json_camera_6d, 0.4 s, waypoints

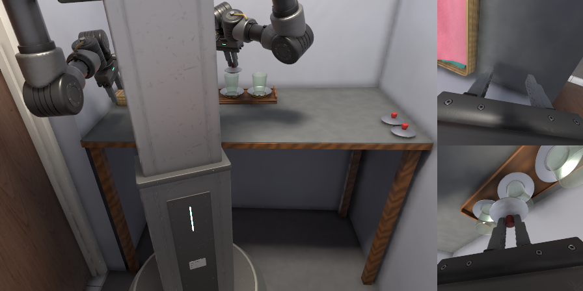R 59 -339 1204, 25 62 75, -84 -25 48, 17. L -375 -196 1083, 8 62 78, -7 78 -62, 61. Base. Camera 511, -5 -85 -52
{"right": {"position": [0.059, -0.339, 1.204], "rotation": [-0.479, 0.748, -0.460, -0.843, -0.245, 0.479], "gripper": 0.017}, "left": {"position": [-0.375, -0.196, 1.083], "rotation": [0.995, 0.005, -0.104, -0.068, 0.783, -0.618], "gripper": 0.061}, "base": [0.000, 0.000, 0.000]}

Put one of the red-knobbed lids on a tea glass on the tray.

{"right": {"position": [-0.026, -0.346, 1.234], "rotation": [-0.413, 0.766, -0.493, -0.885, -0.208, 0.417], "gripper": 0.010}, "left": {"position": [-0.375, -0.196, 1.083], "rotation": [0.995, 0.005, -0.104, -0.068, 0.784, -0.618], "gripper": 0.061}, "base": [0.000, 0.000, 0.000]}
